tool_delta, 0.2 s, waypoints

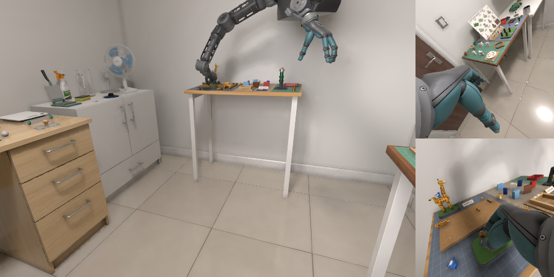R 2 194 1786, -26 71 65, 93 1 37, 2, tips 13 33 124, 16 58 125, 6 44 68, -10 42 60. L 411 24 925, -8 100 1, -58 -6 81, 96, tips 15 12 123, 21 -106 124, 4 -106 125, -13 -107 122. Base. Camera 1063, -1 34 94, 100 3 0

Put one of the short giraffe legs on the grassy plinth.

R503504504499500499498t502506499i501494498m500500499r500500500 L500500500 B500500500
